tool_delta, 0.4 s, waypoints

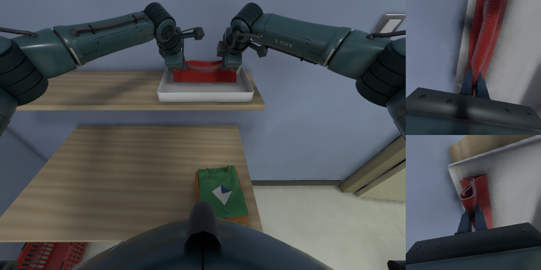R 78 228 600, -13 72 68, 0 68 -73, 9. L -73 227 596, 15 72 68, -1 69 -73, 8. Base. Head 0 45. Camera 1432, 0 71 71, 100 0 0

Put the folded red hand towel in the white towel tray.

R499534497499500500498 L501534497499500500498 B500500500
